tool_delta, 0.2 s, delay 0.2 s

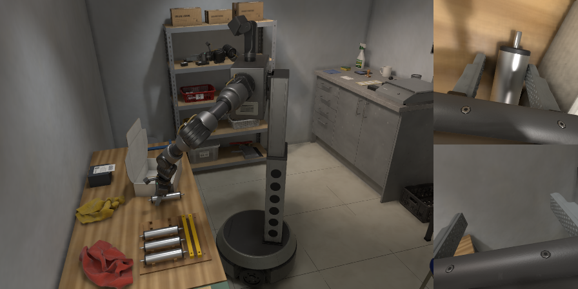R -202 430 2238, -99 7 16, 16 3 99, 110. L -339 940 1296, -36 92 11, -21 -20 96, 52. Base. Camera 964, -2 45 90, 100 4 0

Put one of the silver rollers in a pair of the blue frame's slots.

R500500499 L476483489503500501499 B500500500
